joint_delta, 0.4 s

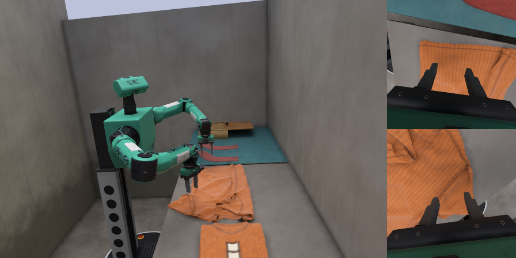R joints 95 61 -106 133 83 -80 107, 417 -248 133, 0 0 -100, -57 -82 0, 50. L joints 95 59 -106 124 -95 79 -24, 467 260 130, 0 1 -100, 100 1 0, 56. Torso joints 637. Base. Camera 615 -1558 840, -12 95 -28, 99 10 -8

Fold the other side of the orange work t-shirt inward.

R502504501509498498506500 L502505501510498502506500 B462500501
